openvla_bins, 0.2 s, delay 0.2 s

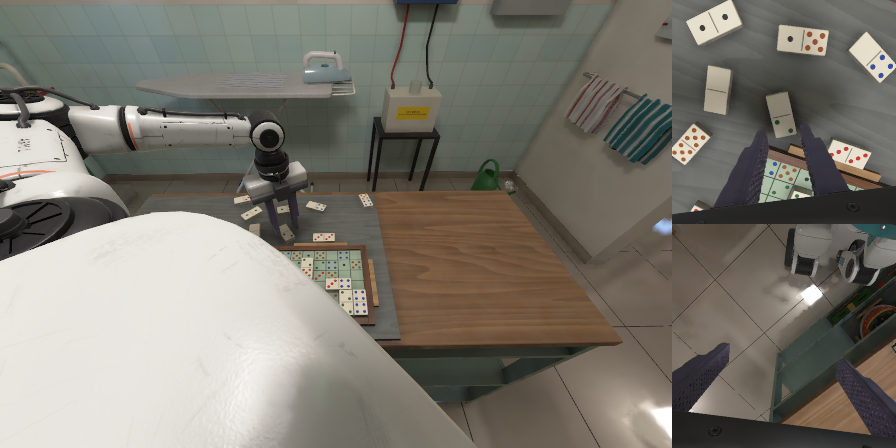R 313 222 150, 0 69 72, -66 -54 52, 128. L -130 7 646, 1 70 72, 87 -35 34, 38. Base. Head 49 46. Camera 532, 0 -69 -72

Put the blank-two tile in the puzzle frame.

128 128 128 128 128 128 255 127 128 128 128 127 127 76 128 128 128 128 128
